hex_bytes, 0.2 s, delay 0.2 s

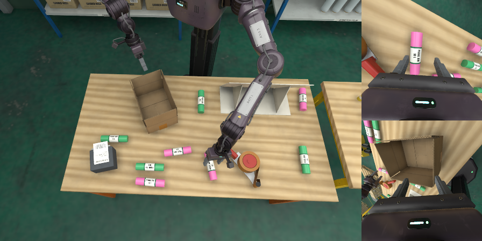R -198 873 704, 25 91 -34, -33 41 85, 70. L 151 1063 241, -21 95 -25, -95 -26 -17, 67. Base. Camera 1153, -1 91 41, 100 1 0

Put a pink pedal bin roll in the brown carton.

8037FD8038008008005E37D07C28E07E87FF7F3722800800800
